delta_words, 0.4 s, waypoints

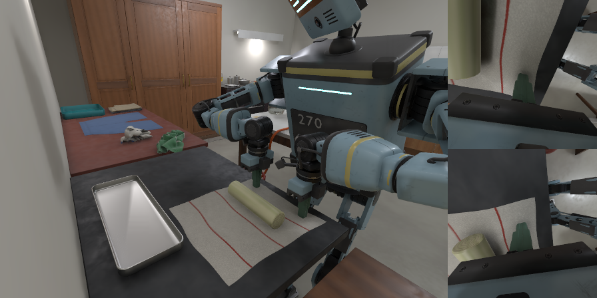R 122 409 683, 3 100 1, 82 -3 57, 0. L 235 409 522, 2 100 2, 81 -3 58, 0. Base. Camera 422, 1 38 93, 100 -1 0

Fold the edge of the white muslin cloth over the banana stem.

R left 3 down 2 near 2 tipaway 0 L left 2 down 3 near 2 tipaway 0 B500500500
